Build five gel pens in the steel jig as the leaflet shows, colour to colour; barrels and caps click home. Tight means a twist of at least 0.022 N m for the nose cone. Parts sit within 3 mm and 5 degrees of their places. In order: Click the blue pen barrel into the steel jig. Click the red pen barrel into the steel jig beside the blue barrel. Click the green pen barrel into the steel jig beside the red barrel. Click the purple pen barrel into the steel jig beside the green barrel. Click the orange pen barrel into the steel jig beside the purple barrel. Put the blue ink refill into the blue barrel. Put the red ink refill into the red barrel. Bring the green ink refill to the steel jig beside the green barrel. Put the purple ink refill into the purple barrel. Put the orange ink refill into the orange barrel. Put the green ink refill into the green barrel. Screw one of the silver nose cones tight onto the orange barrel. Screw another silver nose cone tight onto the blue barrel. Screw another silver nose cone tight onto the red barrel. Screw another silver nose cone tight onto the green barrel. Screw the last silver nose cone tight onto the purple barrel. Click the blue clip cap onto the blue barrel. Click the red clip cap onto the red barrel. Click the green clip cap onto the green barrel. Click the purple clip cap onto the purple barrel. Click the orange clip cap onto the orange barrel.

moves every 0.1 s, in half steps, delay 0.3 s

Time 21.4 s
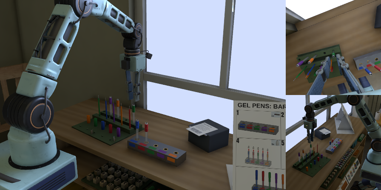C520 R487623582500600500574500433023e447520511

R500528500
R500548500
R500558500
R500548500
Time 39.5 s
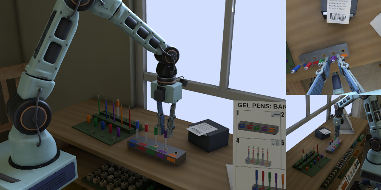C520 R519631518500600500579500439023e453512488

R450480582500502500500
R443488592
R442492591501502501500
R443494592501504501500
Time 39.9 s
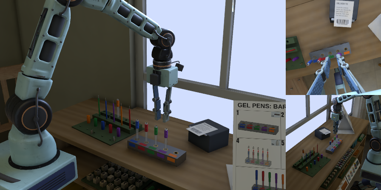C520 R514620526500600500579500439023e446509487

R442496594500504500500
R443496592500504500500
R443496592
R444498591501502501500
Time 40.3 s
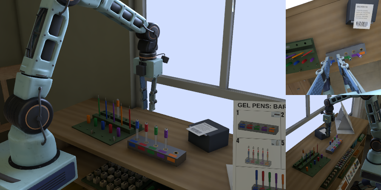C520 R502617546500600500578500437023e443509492

R442500591501504501500
R443500592
R442500594
R444500591500502500500
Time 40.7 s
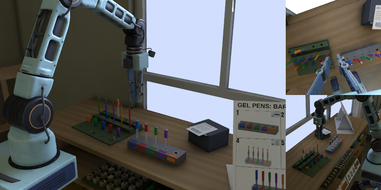C520 R489617566500600500577500436023e441512500

R446502586
R454514572503502500500
R466524553
R481528532
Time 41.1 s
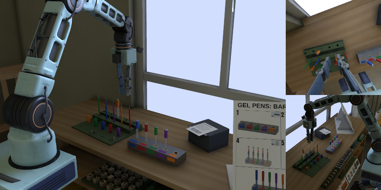C520 R477617585500600499575499434023e440517512

R492526514
R499516504
hold
hold
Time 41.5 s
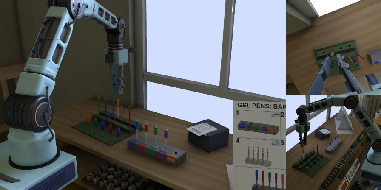C520 R469621598500600500575500433023e439523520

R501500499
hold
hold
R500512500
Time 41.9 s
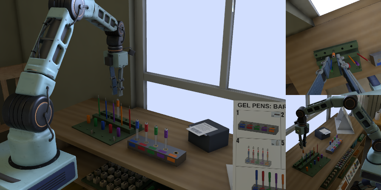C520 R469623598500600500575500433023e439523520

R501528501
R501550501
R500560500
R500550500e513516512
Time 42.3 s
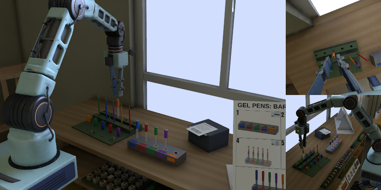C520 R469624598500600501575500433023e439523521

R500530500500500500500
R501514499
hold
hold
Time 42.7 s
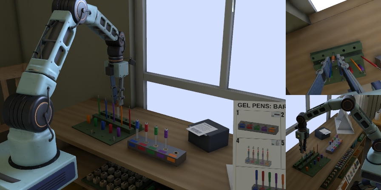C520 R469635598500600500575500433023e441527524

R500498500500500500477
hold
hold
hold
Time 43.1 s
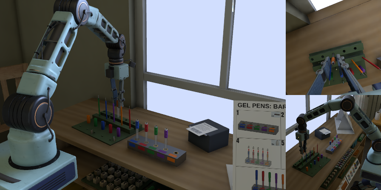C520 R469637598500600500574500433023e442527524

hold
hold
hold
hold
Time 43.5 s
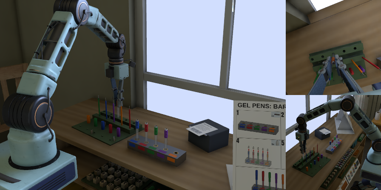C520 R469636598500600500574500433012e442527524

R500492500
R500480500
R500458500
R500438500
R499416501
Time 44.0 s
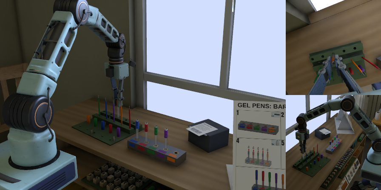C520 R469635598500600500574500433012e442527524

R499404499
R500398500
R501406499
R508426488
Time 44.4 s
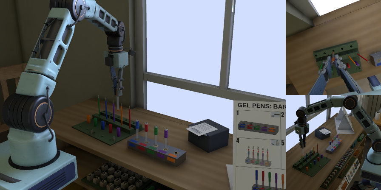C520 R469620598500600500574500433012e440524520

R519450471
R535474448
R549490428
R557498416
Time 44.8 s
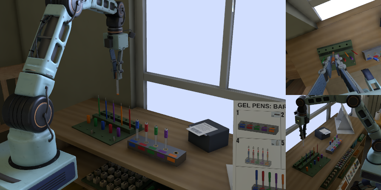C520 R470602596500600500575500433012e439520516

R561500409499498501500
R561502409
R560502411499496499500
R560502411
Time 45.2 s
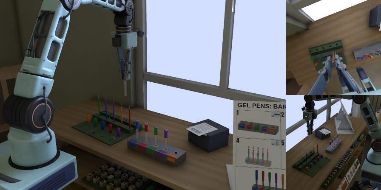C520 R481600581500600501575501434012e439514506

R561502409499498499500
R563502411500498500500
R561504412499496501500
R560504411
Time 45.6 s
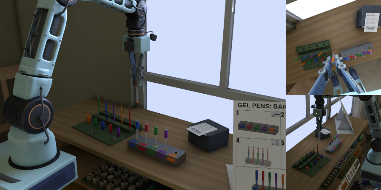C520 R494600561500600501576500435012e440510495

R560504411499498499500
R560504411499498499500
R560506411499496499500
R561508412
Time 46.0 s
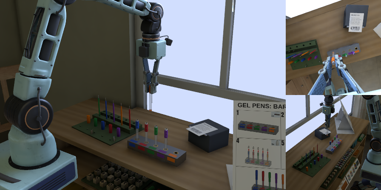C520 R507601542499600500578501437012e442508489

R560510414
R550518427500498500500
R541530439
R523548464
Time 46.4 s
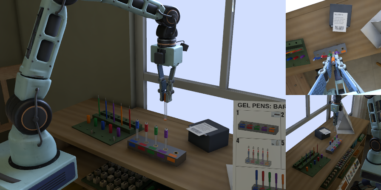C520 R521602522500600500579500439012e445508484

R510564487499500499500
R501578499
R500580500
R499562501
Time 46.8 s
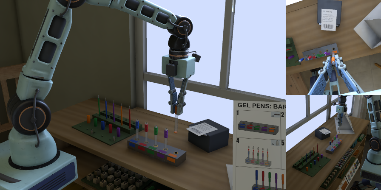C520 R528611511499600501579501439012e450510483

R500538500
R500518500
hold
hold
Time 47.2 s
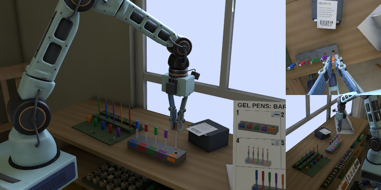C520 R528625511500600500579500439012e455512486

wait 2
R501504501
R503510500
R503516500
R500518500
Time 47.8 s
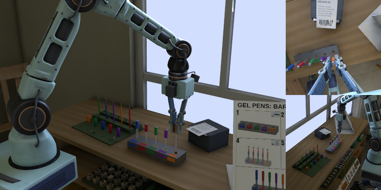C520 R528627511500600500579500439012e456513486

R497520500
R499522501
R500524500
R500528500
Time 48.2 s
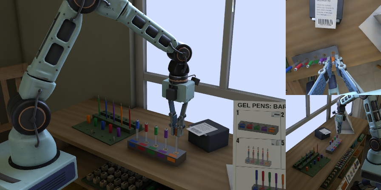C520 R528630511500600500579500439012e457514487

R499530501
R497534500
R497538500
R497528500
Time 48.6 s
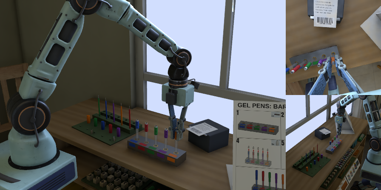C520 R528633511500600500579500439012e459515488

R497528500
hold
hold
R500512500
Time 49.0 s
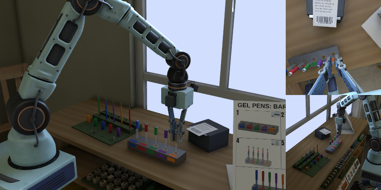C520 R528636511501600500579500439012e460515488

R500500500
R500496500
R500496500500500500511
hold
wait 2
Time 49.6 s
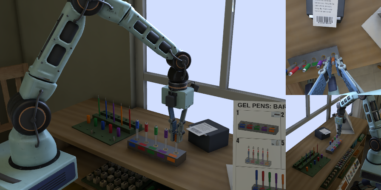C520 R528636512500600500580500439012e460515488

R500498500
R500488500
R500474500
R499454501
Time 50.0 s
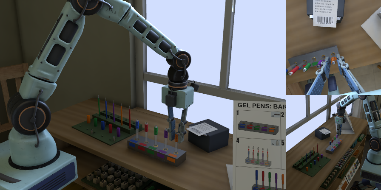C520 R528635512500600500580500439023e459515488

R494442506
R481442520
R464456541
R448472561
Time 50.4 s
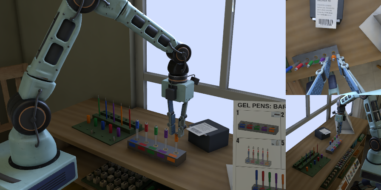C520 R528628512500600500579500439023e457514487

R434484575500502500495
R430492580
R430496580499502501500
R430496580500504503500
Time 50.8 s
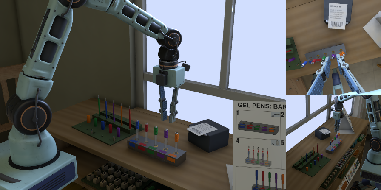C520 R519619522500600500579500439023e449510486

R430496580
R429496578501502501500
R430496580500502500500
R430496580500504500500
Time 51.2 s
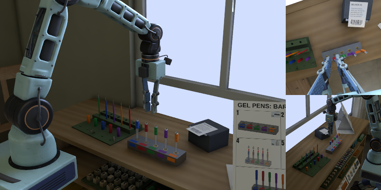C520 R504618539500600500578500437018e443509489

R429498581
R429498581501502501500
R430500580501504501500
R430500580
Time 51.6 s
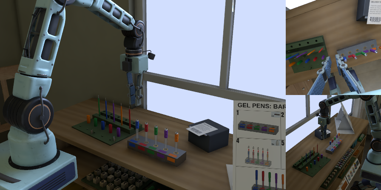C520 R488617556500600499577499436018e439509494

R429500581503502500500
R431500578
R433500577501502501500
R438506571
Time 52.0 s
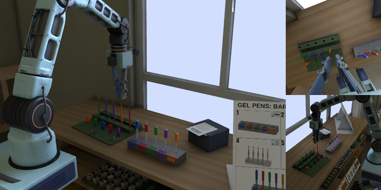C520 R473617574500600499575500434018e437511501

R449510557
R468516536
R486520517
R496514504
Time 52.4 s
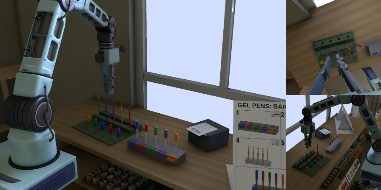C520 R459617590500600500574500433018e434515510

hold
hold
hold
R501510501
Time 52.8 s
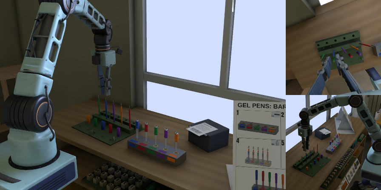C520 R456621593500600500574500433018e434518515

R501520501
R503534500
R503542500
R500536500
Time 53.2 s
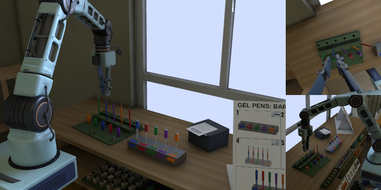C520 R456622593500600500574500433018e434518515

R500522500
R500510500
R500504500
hold
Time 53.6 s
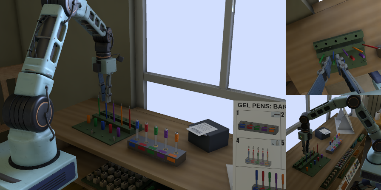C520 R456629593500600500574500433018e435520517

R500500500500500500482
R500500500
hold
hold
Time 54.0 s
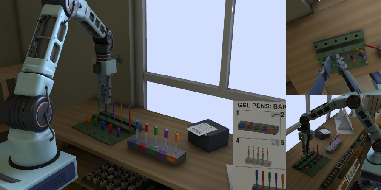C520 R456630593500600500574500433018e435520518

hold
hold
hold
hold
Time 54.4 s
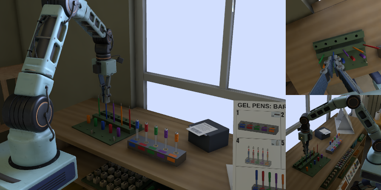C520 R456630593500600500574500433004e435520518

R500490500
R500478500
R500456500
R500436500
R500412500
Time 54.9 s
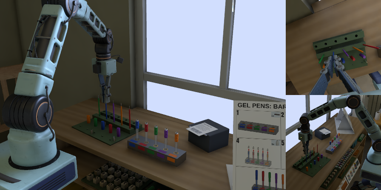C520 R456629593500600500574500433004e435520517

R500398500
R500400500
R501412496
R511434483499498499500
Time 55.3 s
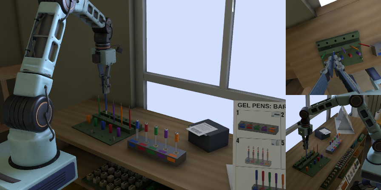C520 R456616593500600501574501433004e433517513

R524454463
R542474438499496501500
R556490418499496501500
R561498409500496500500
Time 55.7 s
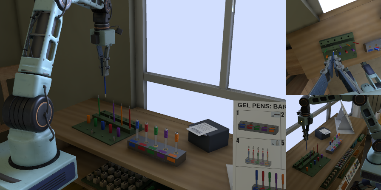C520 R457597592500600500575500434004e432513508

R560500408500496500500
R560500408499496499500
R561502406497494500500
R560506408
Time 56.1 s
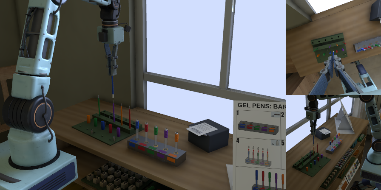C520 R468593575500600501577501436004e432508496

R560510411499496499500
R557514414499498499500
R549516425
R534520450
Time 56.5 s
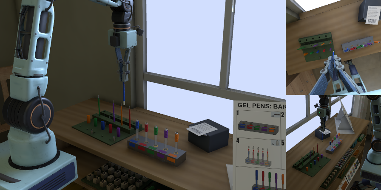C520 R481594555500600501579501439004e431505485

R518520473
R507514490
hold
hold
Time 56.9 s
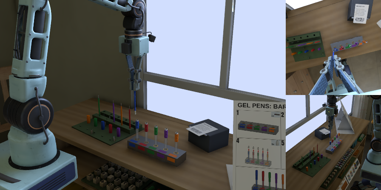C520 R491597540500600501579501439004e431504480

hold
R500504503
R502510504
R503516503
R501520501
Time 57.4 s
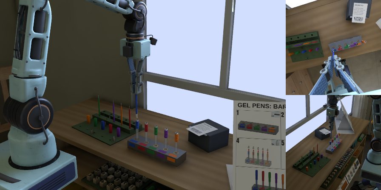C520 R492599538500600500579500439004e431504480

R500528500
R500538500
R500550500
R500556500
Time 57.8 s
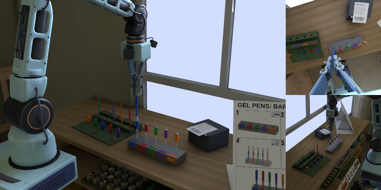C520 R492602539500600500579500439004e432504482

R500560500
R501558501
R500552500
R500544500
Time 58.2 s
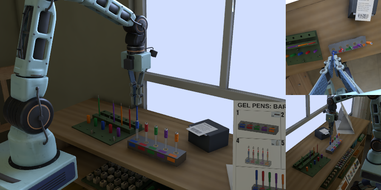C520 R492613539500600500579500439004e434505485

R500530500
R500518500
hold
hold
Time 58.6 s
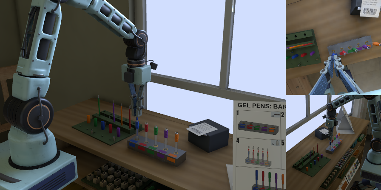C520 R493624539500600500579500439004e438507489

hold
R500500500500500500512
hold
hold
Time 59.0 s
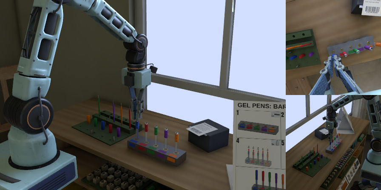C520 R493626539500600500579500439004e439507489

hold
R500494500
R500482500
R500464503
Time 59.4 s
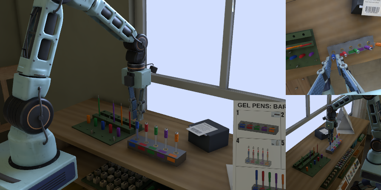C520 R493626539500600500579500439018e439507489

R497446509
R494448524500502500500
R486466544500504500500
R481488567500506500500
